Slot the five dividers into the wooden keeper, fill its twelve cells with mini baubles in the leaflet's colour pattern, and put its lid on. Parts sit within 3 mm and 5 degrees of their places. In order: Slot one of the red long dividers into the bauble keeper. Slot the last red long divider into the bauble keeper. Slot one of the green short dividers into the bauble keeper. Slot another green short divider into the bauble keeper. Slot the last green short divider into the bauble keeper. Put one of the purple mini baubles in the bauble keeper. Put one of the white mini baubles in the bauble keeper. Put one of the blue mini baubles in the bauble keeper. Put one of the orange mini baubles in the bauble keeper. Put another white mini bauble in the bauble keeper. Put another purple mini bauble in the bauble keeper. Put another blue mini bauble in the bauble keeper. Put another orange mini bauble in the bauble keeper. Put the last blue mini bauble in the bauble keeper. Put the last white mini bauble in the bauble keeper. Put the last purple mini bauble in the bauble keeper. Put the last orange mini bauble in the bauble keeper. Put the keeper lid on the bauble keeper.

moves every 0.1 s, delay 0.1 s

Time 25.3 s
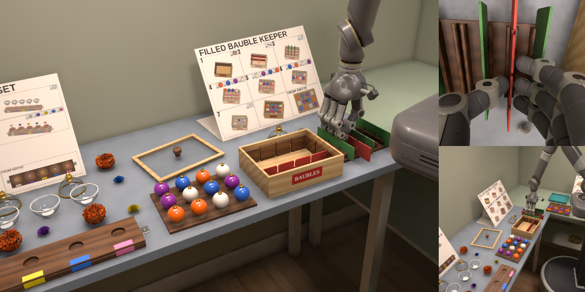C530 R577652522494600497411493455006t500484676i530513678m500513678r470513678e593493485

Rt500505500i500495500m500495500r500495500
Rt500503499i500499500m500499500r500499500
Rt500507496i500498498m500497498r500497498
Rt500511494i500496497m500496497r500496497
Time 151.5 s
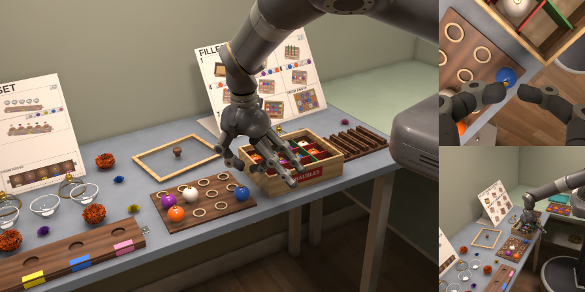C530 R505644462500600500589500455012t500481658i530624657m500517660r470625657e538522385

R496508497
R500506500
hold
hold
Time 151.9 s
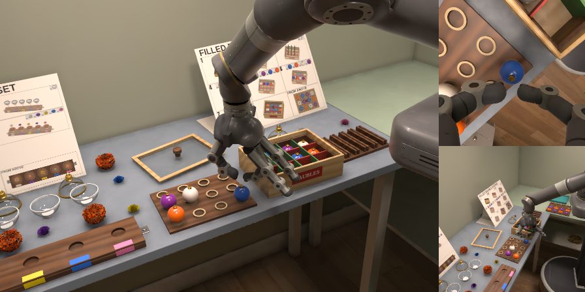C530 R502648460500600500590500457012t500481658i530624657m500517660r470625657e537525384

hold
R500502500
R501506501
R501510501499499499500
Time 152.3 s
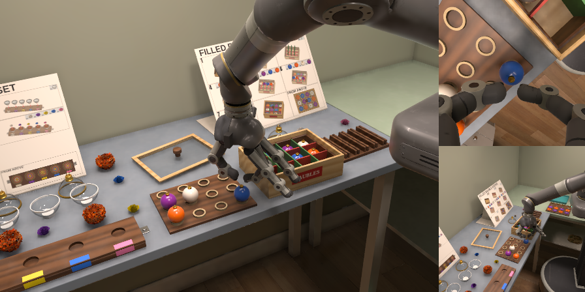C530 R502649460500600500590500457012t500481658i530624657m500517660r470625657e537525384

R501511501e495510501
R501509501500500500500
R500505499
R500502500
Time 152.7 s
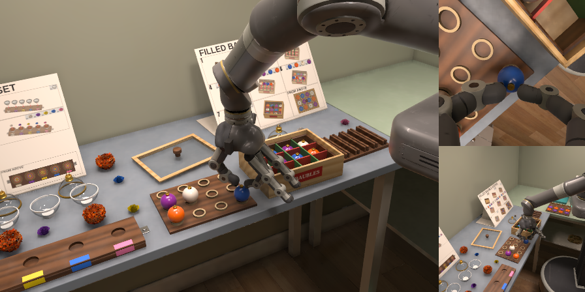C530 R503653460501600500590499457012t500481658i530624657m500517660r470625657e535529385

hold
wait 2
R501500499t500505500m500495500
hold
Rt500505500m500495500
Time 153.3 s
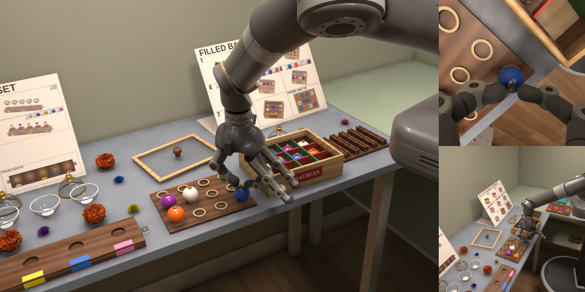C530 R503653460500600500590499457011t500482658i530624657m500516660r470625657e535529385

Rt500504500m500495500
Rt500504500m500495500
Rt500499499m500499499
Rt500501498i500497503m500496497r500498502
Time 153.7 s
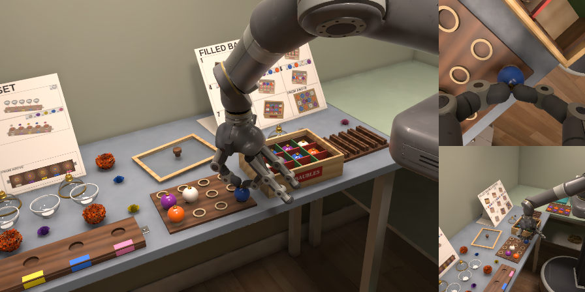C530 R503653460500600500590499457002t500486659i530624657m500511661r470625657e535529385

Ri500494505r500494505
Rt500503498i500493506m500496498r500492507
Ri500492506r500493506
Ri500492506r500493505
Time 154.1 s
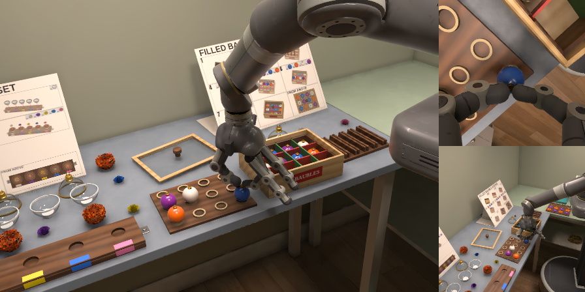C530 R503653460500600500590499457002t500485658i530620661m500511660r470620661e535529385

R500499500i500492506r500496503
R500498500i500493505
R500497500i500493505r500496503
R500496500
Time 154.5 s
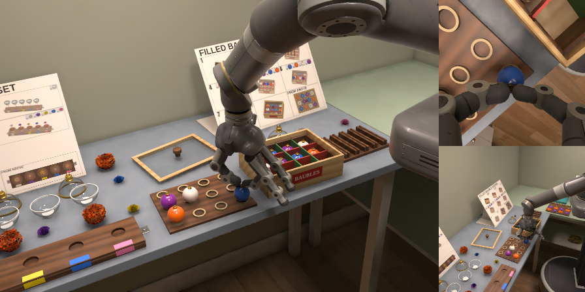C530 R503653460500600500590499457002t500485658i530611668m500511660r470614666e535529385

R501495500
R501496500
hold
hold
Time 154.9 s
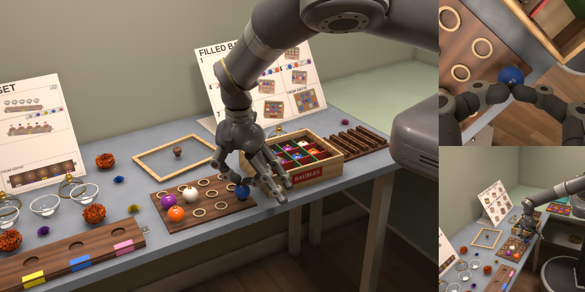C530 R503651460500600500590499457002t500485658i530606671m500511660r470610669e535528385

hold
R500496500
R500491501
R502483501
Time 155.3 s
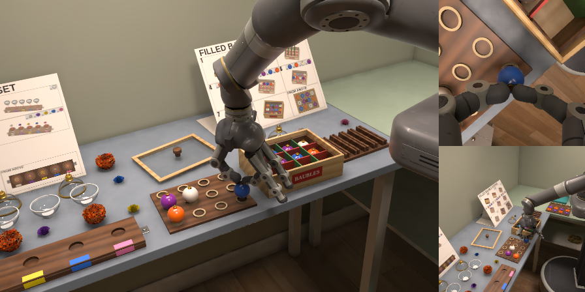C530 R503650460500600500590499457002t500485658i530606671m500511660r470610669e536527384

R505476503
R514472509500499500500
R524474515500498500500
R531481518500497500500
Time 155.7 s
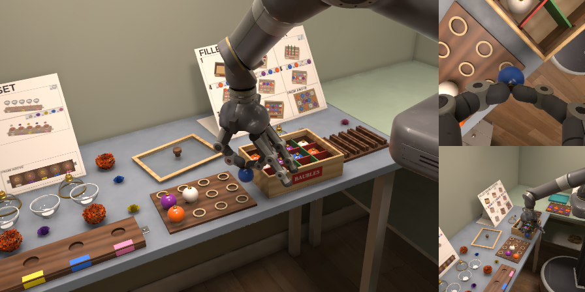C530 R507640463500600500591500458002t500485658i530606671m500511660r470610669e539520385

R533490519500497500500
R530499518500498500500
R524505516500498500500
R517510511
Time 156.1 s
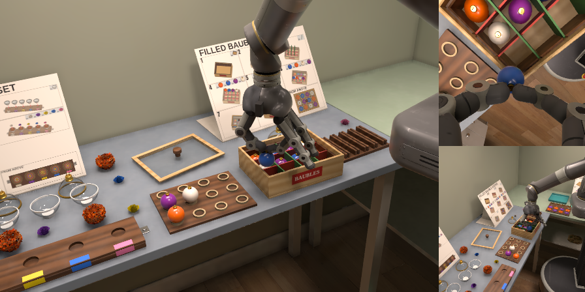C530 R520636471499600500592500462002t500485658i530606671m500511660r470610669e542512391

R510512506
R504511502
R501507500
R500503500
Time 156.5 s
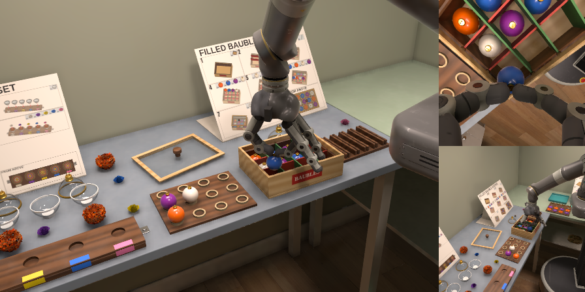C530 R524641473500600500593500463002t500485658i530606671m500511660r470610669e539513395

hold
hold
R500502500
R500506500500499500500
R499511501500499499500
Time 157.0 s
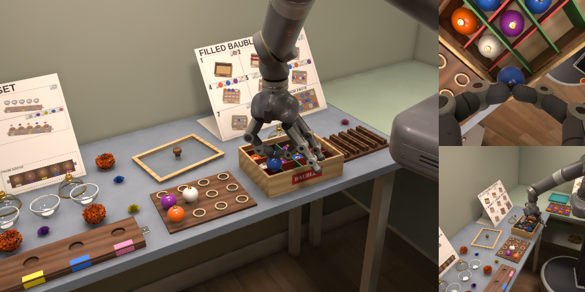C530 R524642473500600500593500463002t500485658i530606671m500511660r470610669e539514395

R499514501
R500514500
R500512499
R500508500
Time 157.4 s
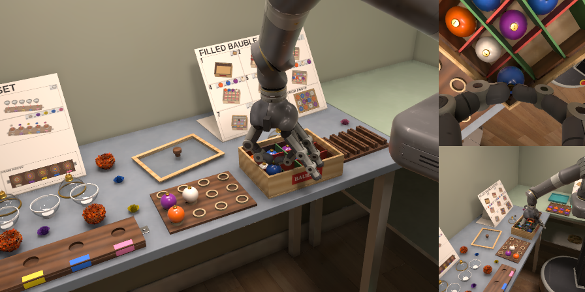C530 R524648473501600500593499464002t500485658i530606671m500511660r470610669e536517397

R500504501
R500502500
hold
hold
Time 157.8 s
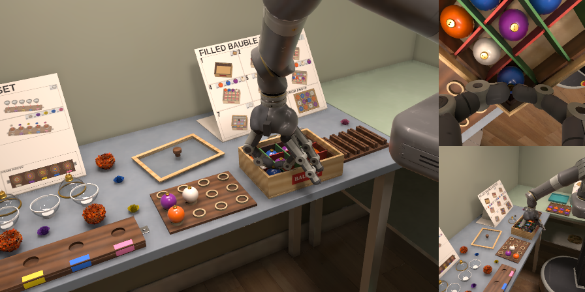C530 R524650473500600500593500463002t500485658i530606671m500511660r470610669e535519397

hold
Rt500502499m500498499
Rt500501500m500499500
Rt500498500m500502500
Rt500497500m500503500
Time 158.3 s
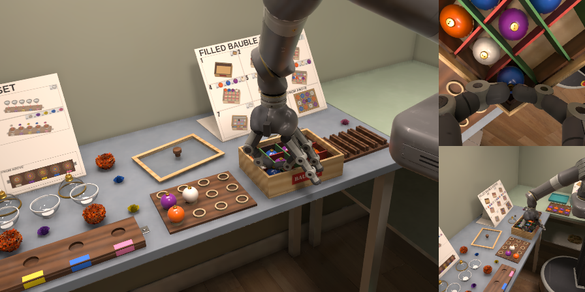C530 R524650473500600500593500463002t500485658i530606671m500511660r470610669e535519397

Rt500495500i500501499m500506500r500501499
Rt500497500i500510493r500507494
Ri500514490r500511492
Ri500514489r500512491
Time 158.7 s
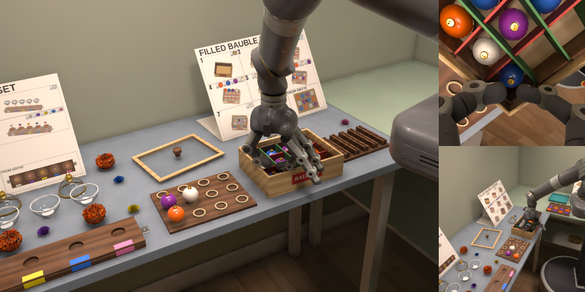C530 R524650473500600500593500463011t500481658i530610668m500516660r470613666e535519397

Ri500510492r500508493
Ri500506495r500504496
Ri500504497r500502498
Rr500505496
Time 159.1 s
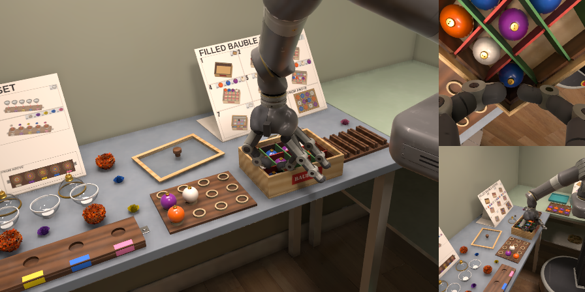C530 R524650473500600500593500463012t500481658i530623658m500517661r470620661e535519397

Ri500501499r500505496
R501497500r500504496
R501493500
R499489500e504495496
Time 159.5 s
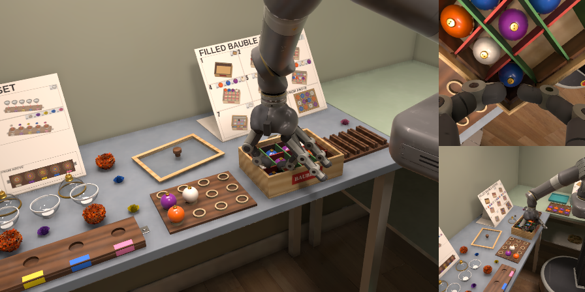C530 R524649473500600500593500463012t500481658i530624657m500517661r470622659e535518397

R495488499500499500500r500504496e504496495
R486488497500497500500e504497494
R475490495500495500500
R464492493500493500500
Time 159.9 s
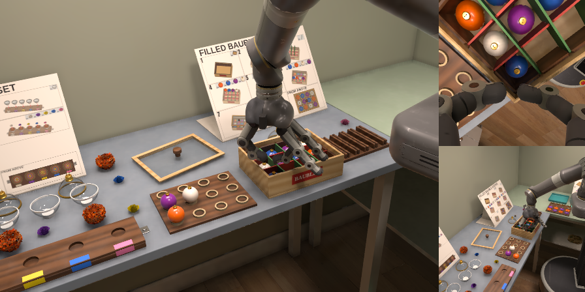C530 R519644472500600500594500466012t500481658i530624657m500517661r470622660e537517395

R455495491500491500500
R450496490500490500500
R449498490500490500500
R450500490500490501500
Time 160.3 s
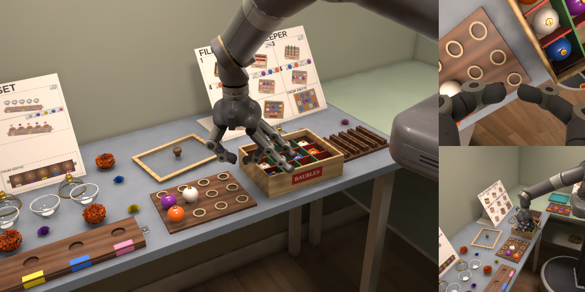C530 R499642468501600500598499480012t500481658i530624657m500517661r470622659e536519393

R451501490500491501500
R456503491500492501500
R462505492500492501500
R470507494500494501500e492516504
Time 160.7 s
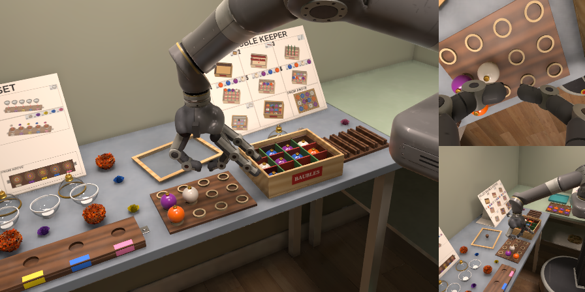C530 R479643463501600500600499493012t500481658i530624657m500517661r470622659e532526394

R479510496499496501500e493515503
R487511497
R495509499500499501500
R500506500
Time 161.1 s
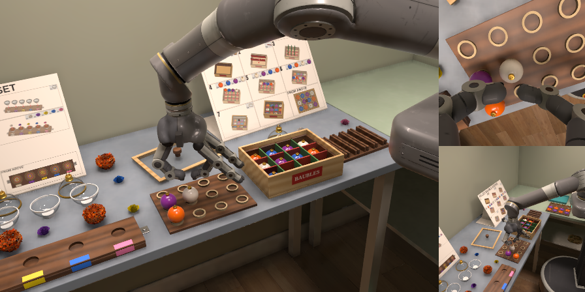C530 R470647461501600500600499499012t500481658i530624657m500517661r470622659e529533396

hold
hold
hold
R500502501
R501506502
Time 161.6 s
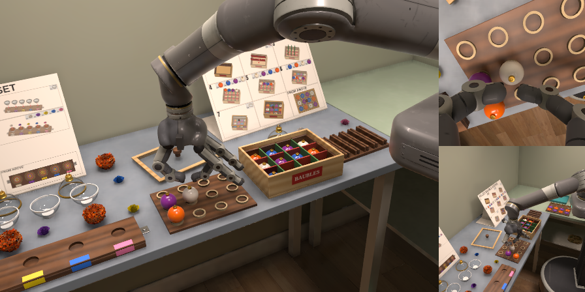C530 R471648461500600500600500499012t500481658i530624657m500517661r470622659e529533396

R501510501
R501511501
R501509500
R501506500
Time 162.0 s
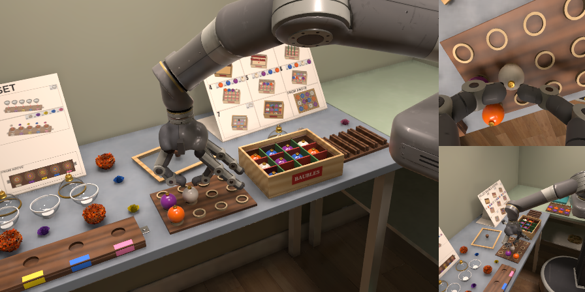C530 R471652462500600500600500499012t500481658i530624657m500517661r470622659e528536396

hold
hold
hold
R500500500t500505500m500494500r500503497
hold
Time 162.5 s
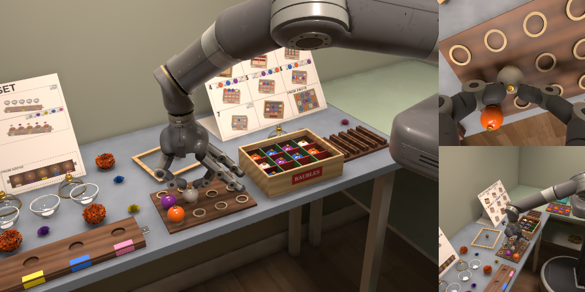C530 R471653462500600500600500499012t500481658i530624657m500517661r470622659e527536397

Rt500505500
R500500500t500504500m500494500r500503497
Rt500504500
Rt500500499m500498498
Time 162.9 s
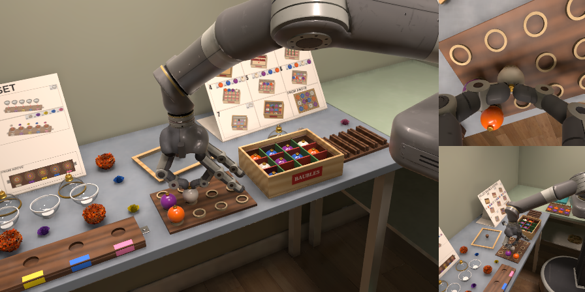C530 R471653462500600500600500499002t500486659i530624657m500511661r470621660e527536396

Rt500501498i500494505m500496497r500500499
Ri500493506m500496496r500498502
R500500500t500503498i500492506m500495497r500496503
Ri500492506m500495498r500498502
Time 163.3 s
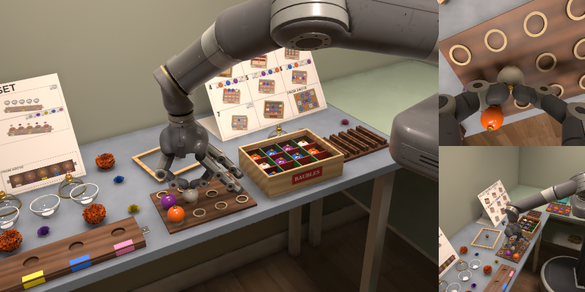C530 R471653462500600500600500499002t500485658i530619661m500510660r470617664e527536396

R500498500i500492506r500498501
R500497500
R500496500i500493505
R500495500i500494504r500495503
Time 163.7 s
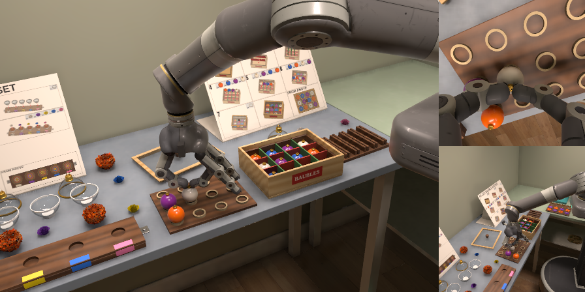C530 R471653462500600500600500499002t500485658i530611667m500510661r470614666e527536396

R500495500r500493504
hold
Ri500498501r500495503
hold
hold
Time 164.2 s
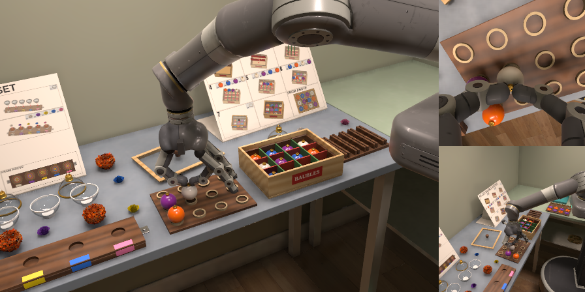C530 R471651462500600500600500499002t500485658i530605671m500510661r470606670e528535396

R501495500
R502490500
R506482502
R513477504500499500500
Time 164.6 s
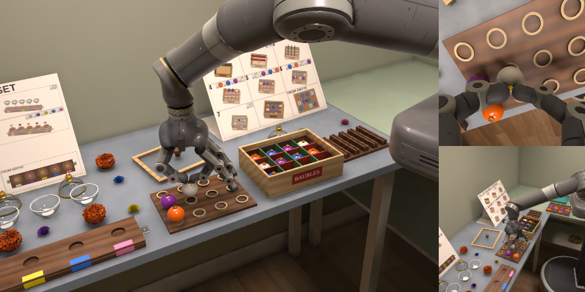C530 R472647462500600500600500499002t500485658i530605671m500510661r470606671e529532396

R526477507500498500500
R539480510500498500500
R546485512500498500500
R549489514500497500500e514475502
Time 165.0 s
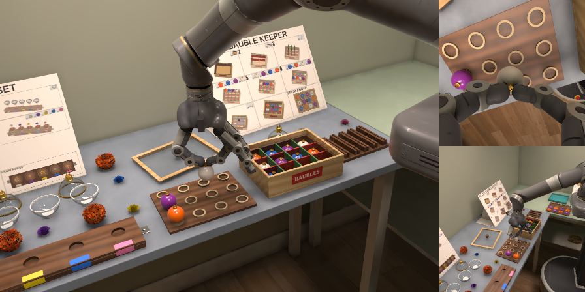C530 R484639466499600500600501502002t500485658i530605671m500510661r470606671e533522395

R549492514500497500500
R549494513500497499500
R550496513500497499500
R550498514500497499500
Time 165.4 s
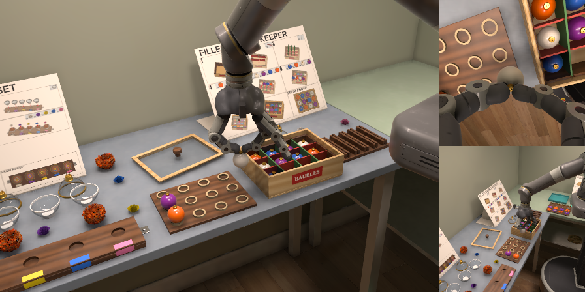C530 R509635473499600500600501507002t500485658i530605671m500510661r470606671e541508399

R550500514500497499500
R549502514500498499500
R548504513500498500500e505488518
R546505513500497500500
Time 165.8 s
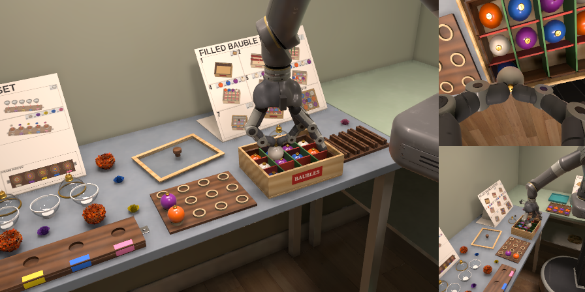C530 R528636478499600500599501511002t500485658i530605671m500510661r470606671e544502405

R540508511
R533510509500499499500
R523512506500499499500
R514513504
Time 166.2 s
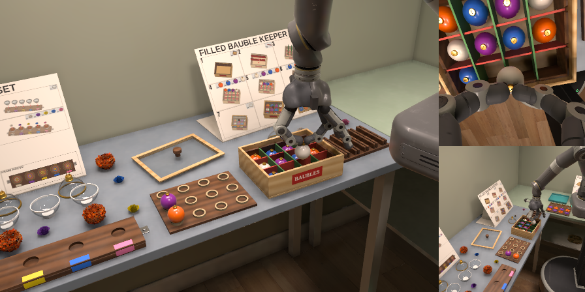C530 R545640483499600500599501514002t500485658i530605671m500510661r470606671e545499414

R508511502
R502508500
R500504500
hold
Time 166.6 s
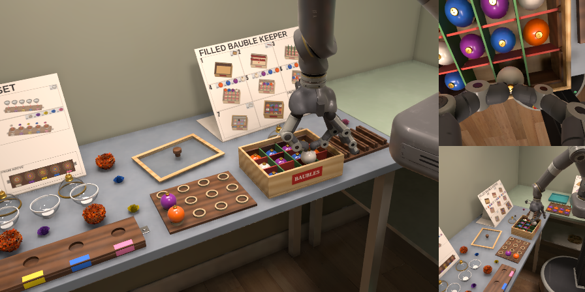C530 R547644484499600500599501514002t500485658i530605671m500510661r470606671e543501419

R500500500500499500500
hold
hold
R500502500
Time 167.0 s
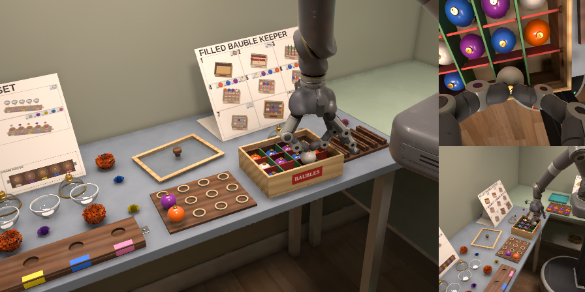C530 R547644484499600500599501515002t500485658i530605671m500510661r470606671e543501419

R500506500500500499500
R500510501500501498500
R500514501501501498500
R500514500
